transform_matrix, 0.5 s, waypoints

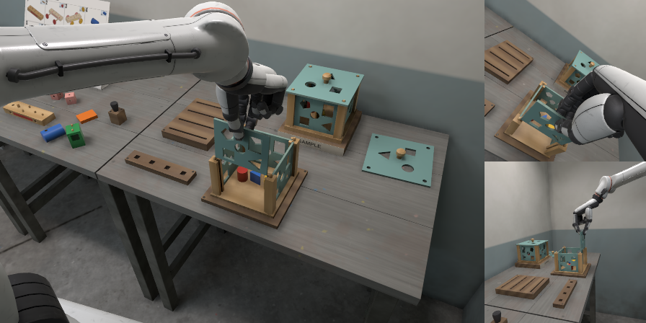R 519 -197 240, 3 5 -100, 99 -15 3, 0, tips 22 57 176, 32 77 178, 10 77 178, -14 57 88, -28 51 84. Base. Camera -77 -391 711, 71 23 -67, 28 -96 -3
matrix: 0.151 0.988 0.033 0.519 0.987 -0.153 0.047 -0.197 0.052 0.026 -0.998 0.240; gripper: 0.000; thumb: 0.022 0.057 0.176; index: 0.032 0.077 0.178; middle: 0.010 0.077 0.178; ring: -0.014 0.057 0.088; little: -0.028 0.051 0.084
base: 0.000 0.000 0.000

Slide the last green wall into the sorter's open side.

matrix: 0.152 0.988 0.034 0.519 0.987 -0.154 0.047 -0.200 0.052 0.027 -0.998 0.230; thumb: 0.026 0.094 0.160; index: 0.030 0.061 0.171; middle: 0.007 0.058 0.169; little: -0.026 0.051 0.085
